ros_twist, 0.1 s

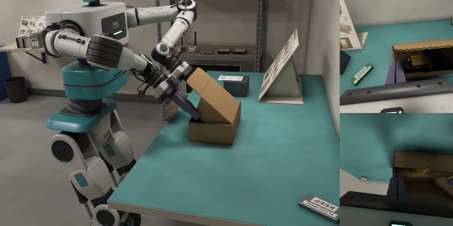R 490 -132 903, 75 0 -67, 4 100 4, 2. L 489 76 902, 74 0 -67, 4 -100 4, 2. Base. Camera 759 -1251 1379, -29 88 -38, 95 29 -5

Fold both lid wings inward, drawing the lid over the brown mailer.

right_twist: {linear: {x: 0.000, y: 0.000, z: 0.000}, angular: {x: 0.00, y: 0.00, z: 0.00}}
right_gripper: {position: 0.000}
left_twist: {linear: {x: 0.000, y: 0.000, z: 0.000}, angular: {x: 0.00, y: 0.00, z: 0.00}}
left_gripper: {position: 0.000}
cmd_vel: {linear: {x: 0.000, y: 0.000}, angular: {z: 0.00}}
